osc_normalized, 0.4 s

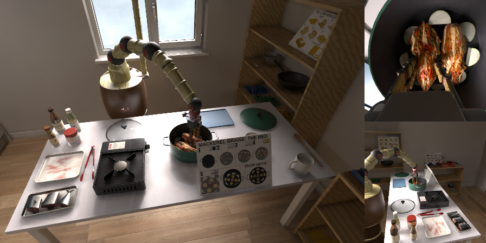R 625 471 54, 1 0 -100, 68 -73 1, 49. Base. Camera 1597 212 1022, -76 14 -63, 19 98 -1

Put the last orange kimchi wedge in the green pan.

[0.003, 0.002, 0.003, -0.003, 0.003, 0.000, -0.15, 0.000, 0.000, 0.000]
